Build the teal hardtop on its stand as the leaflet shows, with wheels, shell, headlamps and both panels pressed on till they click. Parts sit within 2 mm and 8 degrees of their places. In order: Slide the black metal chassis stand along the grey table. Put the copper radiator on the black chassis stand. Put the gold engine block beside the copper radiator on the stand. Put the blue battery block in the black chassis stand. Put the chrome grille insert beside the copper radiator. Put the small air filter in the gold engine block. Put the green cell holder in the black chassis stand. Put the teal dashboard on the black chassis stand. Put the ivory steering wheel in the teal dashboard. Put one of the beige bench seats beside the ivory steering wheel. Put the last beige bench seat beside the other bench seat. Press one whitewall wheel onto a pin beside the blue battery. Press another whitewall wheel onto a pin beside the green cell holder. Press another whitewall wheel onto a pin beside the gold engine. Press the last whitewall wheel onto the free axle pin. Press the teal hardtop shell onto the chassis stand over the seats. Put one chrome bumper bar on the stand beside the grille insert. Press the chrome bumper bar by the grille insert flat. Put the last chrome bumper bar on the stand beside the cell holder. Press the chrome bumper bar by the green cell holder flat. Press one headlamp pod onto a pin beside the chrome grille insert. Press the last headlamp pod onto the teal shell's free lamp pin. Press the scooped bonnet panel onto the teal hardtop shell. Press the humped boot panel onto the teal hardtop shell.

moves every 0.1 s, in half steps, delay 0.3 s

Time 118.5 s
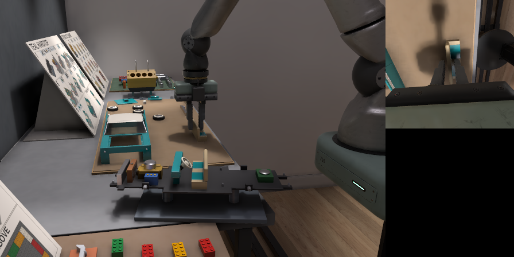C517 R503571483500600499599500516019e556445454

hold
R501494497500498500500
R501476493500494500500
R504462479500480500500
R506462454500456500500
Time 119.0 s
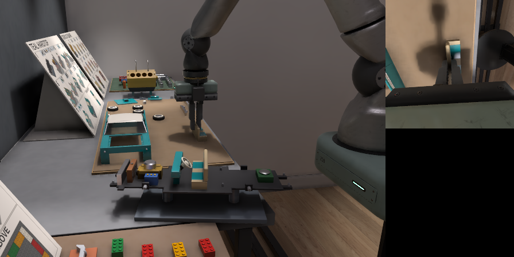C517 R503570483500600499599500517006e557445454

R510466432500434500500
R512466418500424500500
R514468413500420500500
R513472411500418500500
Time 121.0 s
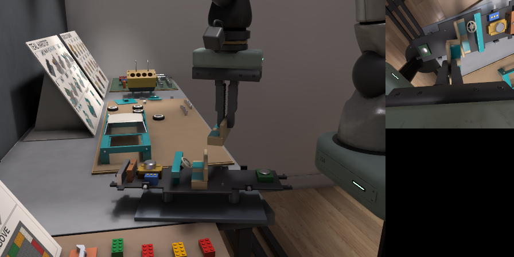C517 R516544394500600501401500514006e578435435

R502538499
hold
R500502500500500500500
hold
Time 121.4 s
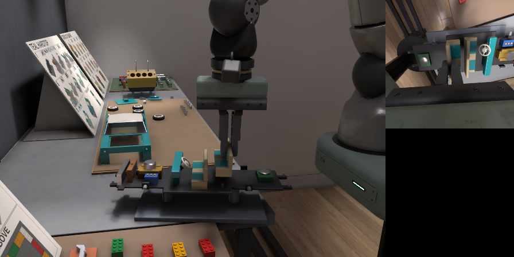C517 R516555391500600500400500504006e570438434

hold
R501506502
R499512503
R499512503
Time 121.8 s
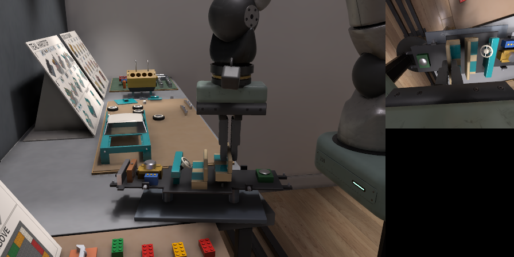C517 R516555391500600500400500504006e570438434

R501510502
R500510500
R500510500
R500508500
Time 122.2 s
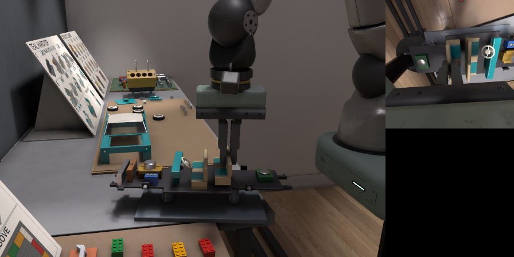C517 R516558392500600500400500504006e568438434

R500506500
hold
hold
R500500500
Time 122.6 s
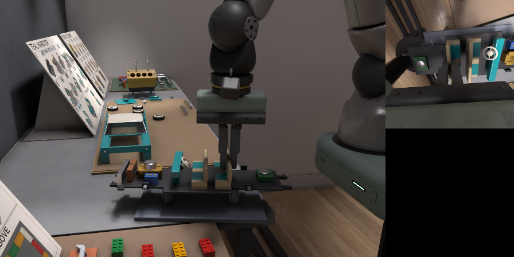C517 R516559392500600500400500504006e567439433

hold
hold
hold
R500500500500500500538
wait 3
R500494500
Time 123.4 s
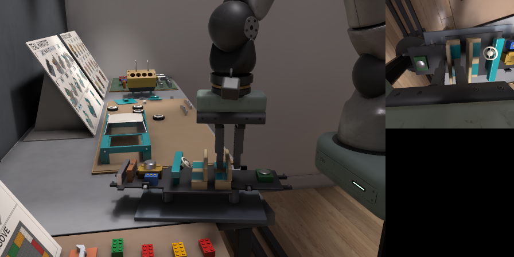C517 R516559392500600500400500504044e567439434

R500476500
R496458506498506501500
R492446521496520502500
R485448541493540503500
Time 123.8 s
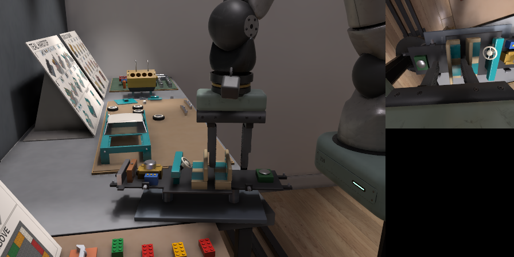C517 R516556392499600500400499505044e569438434

R479466571488560507500
R470488592484574507500
R467500600481580506500
R467508600478580505500
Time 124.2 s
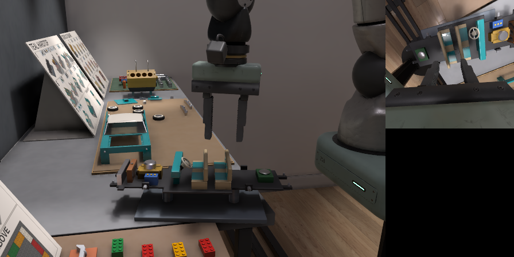C517 R513547401496600495406497533044e580434438

R469512599477578502500
R466514598476578500500
R468516597473578499500
R469514599472576497500
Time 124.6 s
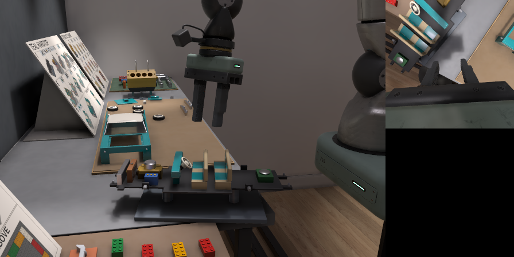C517 R506548423486598484442505581044e583433443

R467514600469574494500
R466514598468574492500
R468516597465574489500
R468514597464572487500
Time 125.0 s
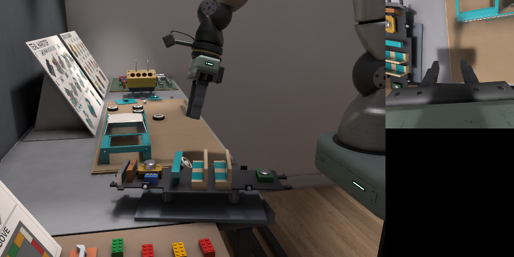C517 R499551445476594474497526596044e578435450

R467514600463570486500
R468514597460570485500
R468516597458568484500
R469516599457566482500
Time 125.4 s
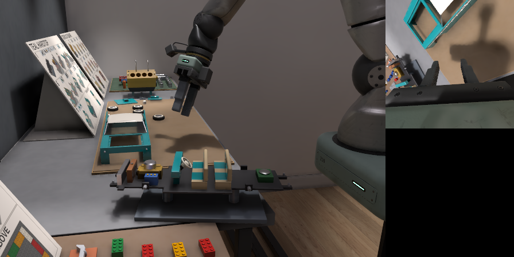C517 R492555467468588464550548572044e569440461

R467514600455566478500
R468514597455564476500
R468514597453562477500
R466516598452560475500
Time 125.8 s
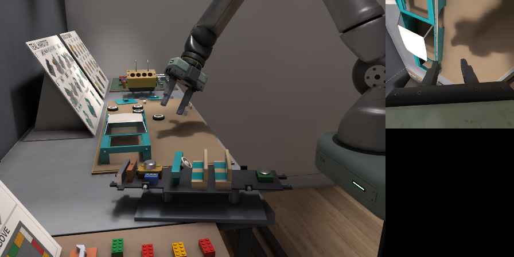C517 R484558492458578454585552511044e560449475

R468518597449556474500
R470518590451552473500
R475518578456544475500
R480518559465534480500
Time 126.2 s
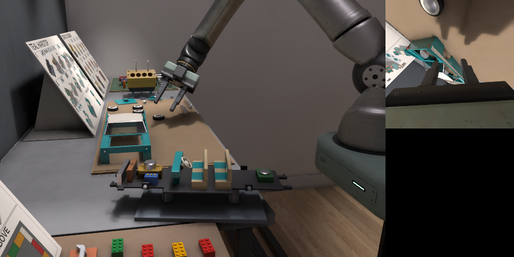C517 R478561511451570447587532462044e551462489

R486522543474526485500
R490518526483516492500
R495510513494508496500
hold
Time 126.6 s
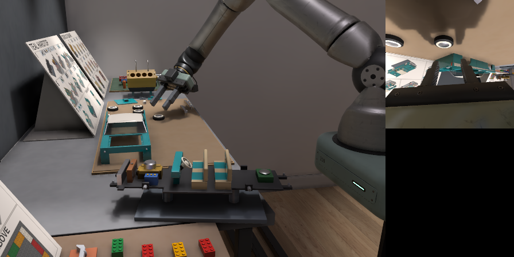C517 R473566525447563443575503434044e547476499

hold
hold
R499512498500500500504
R501524497
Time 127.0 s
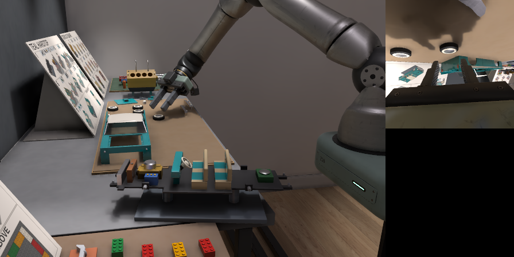C517 R473567527446562443573500432044e547478501

R502528499
R500522500
R500518500
R500512500
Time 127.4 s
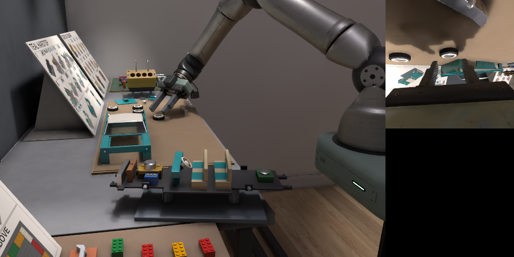C517 R473571526446562443573500432048e546480501

R500506500
hold
hold
R500500500500500500460
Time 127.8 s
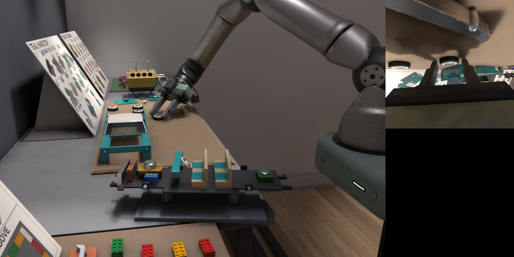C517 R473574526446562443573500431048e546481502

R500500500500500500460
R500500500500500500461
hold
R500496500
R500480500
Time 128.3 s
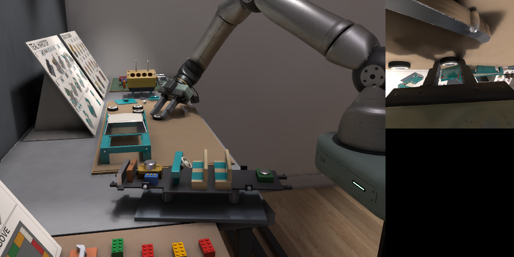C517 R473574526446562443573500431038e546481502

R501458497
R502442484508498499500
R503434466518494496500
R503434437527492492500
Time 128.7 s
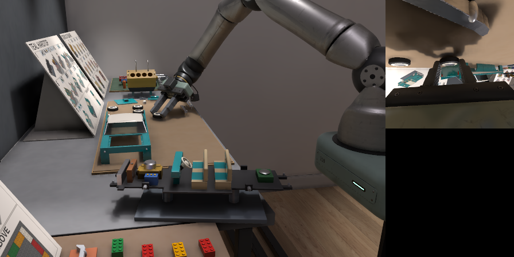C517 R473569526446562443573500431038e547478501

R504444411531492491500
R505458393533490490500
R507472386534490487500
R506484384534490487500
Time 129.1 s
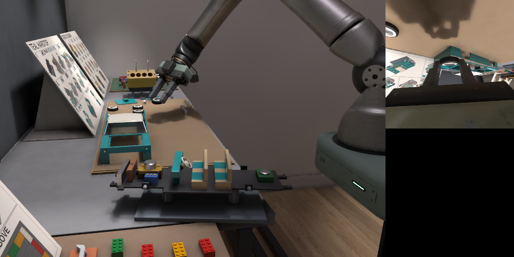C517 R473555513452574453576509436038e550460484

R507488381534488487500
R507488381531488486500
R507488381530488484500
R508488383530488484500
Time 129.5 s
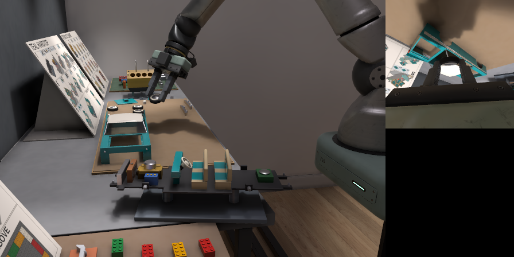C517 R475551487462588470582517446038e556446461

R505488382530486484500
R505490382530486484500
R505490382530488484500
R507488381530488483500
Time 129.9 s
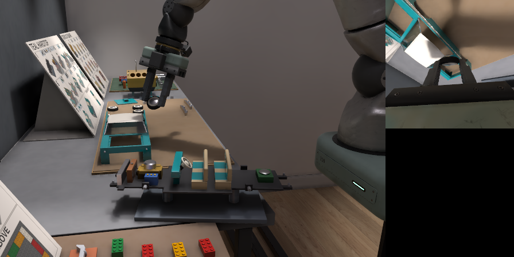C517 R476548461475596489589519459038e562441443

R507490381531486480500
R507490381529486481500
R507490381529488481500
R507490381528488479500
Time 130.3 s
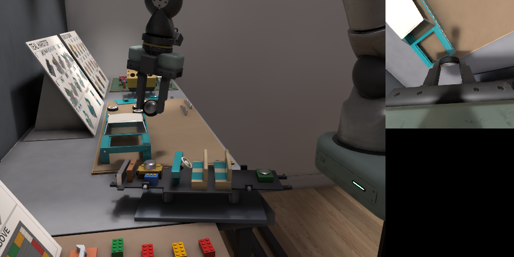C517 R477546434488599510595514472038e562442426

R505490382525486478500
R505490382525486478500
R507492381527488477500
R507504381526488475500
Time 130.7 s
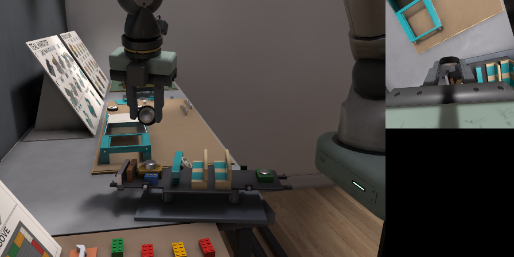C517 R478543408501596530599504484038e558450409

R507520388524488476500
R505552412523490477500
R505578441520490476500
R503584477515492480500
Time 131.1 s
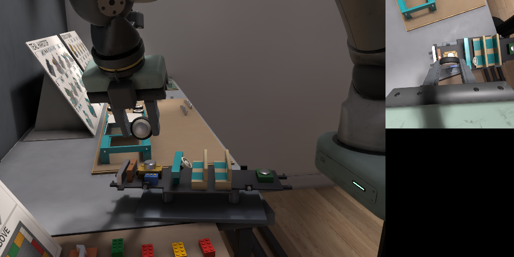C517 R480544382514586549599488493038e550467391

R503572501511496486500
R501554513
R499542513
R501522508
